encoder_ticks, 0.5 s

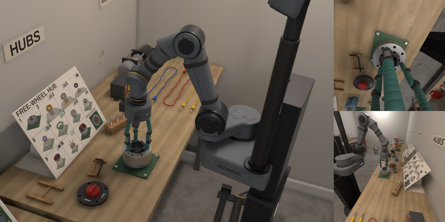R joints -61 48 15 128 -11 43 22, 405 201 102, 0 0 -100, -33 -94 0, 69. Torso joints 779. Base. Camera -206 1168 1013, 38 -75 -55, -87 -49 7
1352,2592,2222,3505,1920,2533,2294,69,779,0,0,2048

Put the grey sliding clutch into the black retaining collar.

1350,2595,2234,3512,1926,2511,2298,61,779,0,0,2048
